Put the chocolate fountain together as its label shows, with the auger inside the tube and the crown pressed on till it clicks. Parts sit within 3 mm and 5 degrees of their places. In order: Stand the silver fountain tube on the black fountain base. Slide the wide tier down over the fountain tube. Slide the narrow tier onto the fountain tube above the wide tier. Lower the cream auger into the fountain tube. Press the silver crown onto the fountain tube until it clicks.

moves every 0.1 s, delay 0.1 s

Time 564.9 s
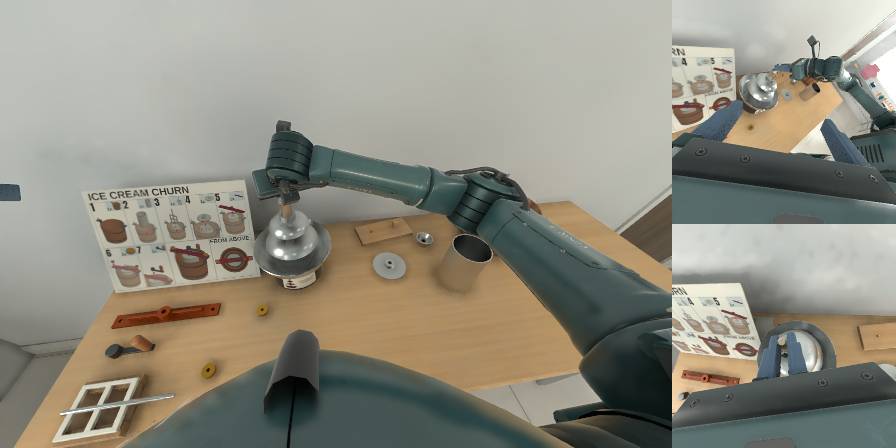C544 R469581359473573563592500540011e557557318 L410537298570546555572462442110e371569219 E492544

R500508500
R500505500
hold
hold
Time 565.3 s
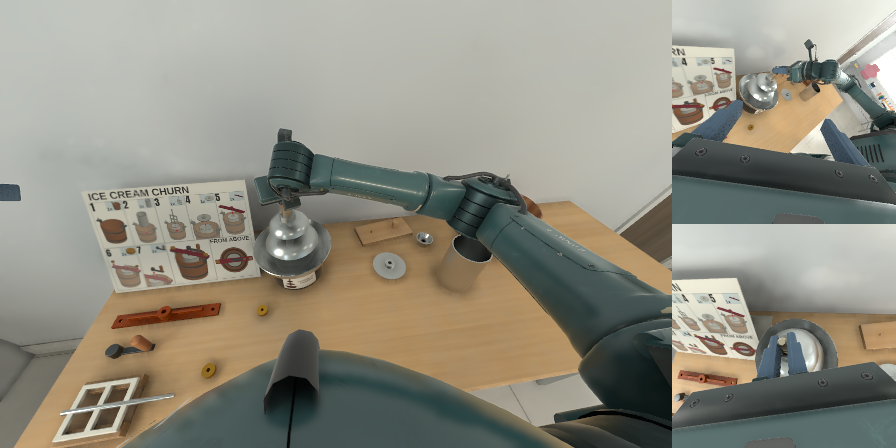C544 R469584359473573563592500540011e557558318 L410537298570546555572462441110e371569219 E492544

R500502500500500500510
hold
hold
hold
R502498495499500500540
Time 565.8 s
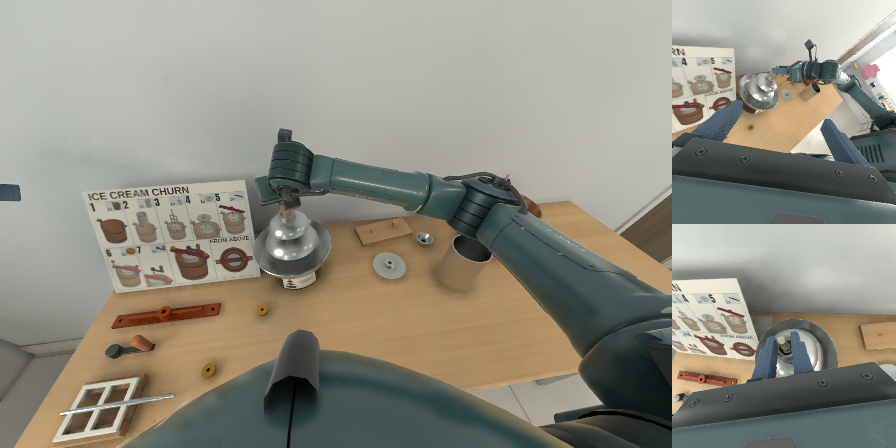C544 R469584359473572563592500540019e557558318 L410537298570546555572462441110e371569219 E492544

R505490488499500500540
R514486483500500500540
R527488478500500500540
R540498480500504500500
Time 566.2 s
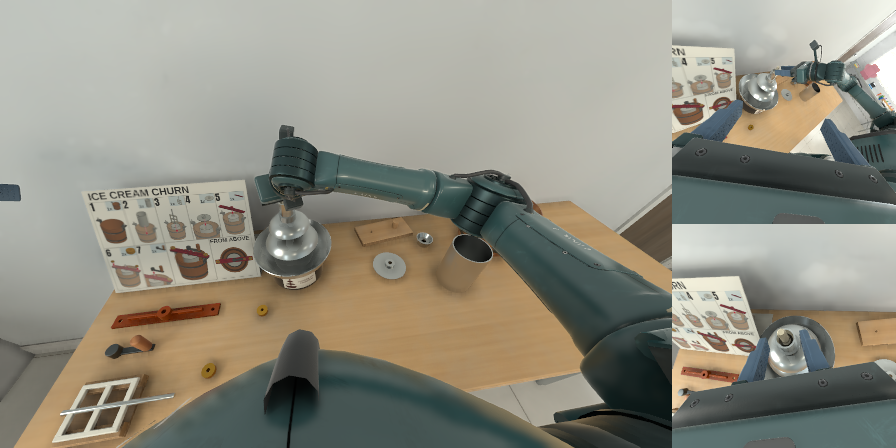C544 R472580355473573563592500540048e560557318 L410537298570546555572462441110e371569219 E492544

R548511486499510500500
R550520491498515500500
R548522494498518500500
R545522496498519500500
